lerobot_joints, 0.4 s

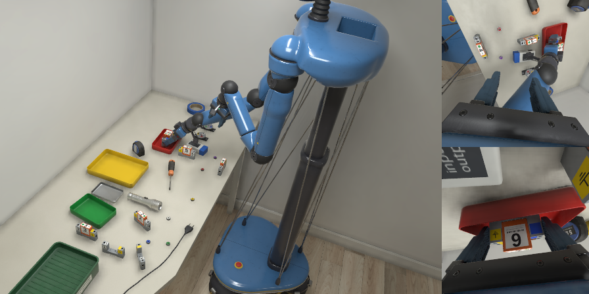R joints -21 21 45 -26 -27 37, 639 -53 840, 67 4 -74, -5 100 0, 94. L joints -33 -4 133 2 -111 -76, 372 16 1091, 25 -20 -95, 90 -32 30, 57. Torso joints 831. Base. Camera -94 1564 2158, 21 -77 -60, -93 -35 12
{"right_j1.pos": -20.6, "right_j2.pos": 20.7, "right_j3.pos": 45.1, "right_j4.pos": -26.3, "right_j5.pos": -27.1, "right_j6.pos": 37.0, "right_grip.pos": 100, "left_j1.pos": -33.1, "left_j2.pos": -3.7, "left_j3.pos": 132.8, "left_j4.pos": 2.0, "left_j5.pos": -110.8, "left_j6.pos": -76.2, "left_grip.pos": 61, "t1.pos": 831.3, "forward.pos": 0.0, "left.pos": 0.0, "turn_left.pos": 0.0}

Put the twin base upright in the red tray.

{"right_j1.pos": -20.8, "right_j2.pos": 18.7, "right_j3.pos": 49.4, "right_j4.pos": -24.7, "right_j5.pos": -29.2, "right_j6.pos": 35.2, "right_grip.pos": 100, "left_j1.pos": -33.2, "left_j2.pos": -3.6, "left_j3.pos": 132.8, "left_j4.pos": 1.9, "left_j5.pos": -110.8, "left_j6.pos": -76.2, "left_grip.pos": 61, "t1.pos": 831.4, "forward.pos": 0.0, "left.pos": 0.2, "turn_left.pos": 0.0}
